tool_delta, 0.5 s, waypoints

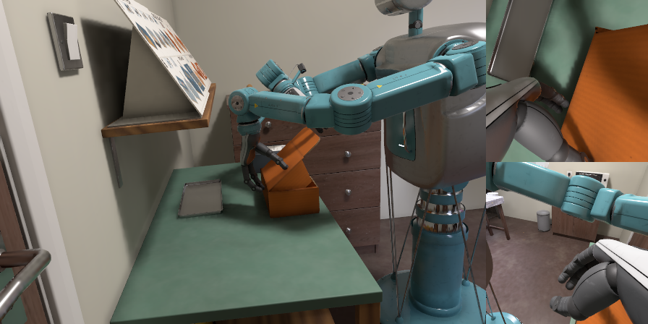R 205 230 1073, 59 81 3, 2 2 -100, 22, tips 15 28 124, 21 65 125, 4 65 125. L 47 345 996, 61 74 -28, 67 -67 -32, 86, tips 15 4 125, 21 -97 126, 4 -97 126. Base. Camera 1205, -3 28 96, 100 9 0

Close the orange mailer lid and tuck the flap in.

R491501502500500500499t500500500i500500500m500500500 L500500500501499500501t501501500i500498500m500500500 B500500500
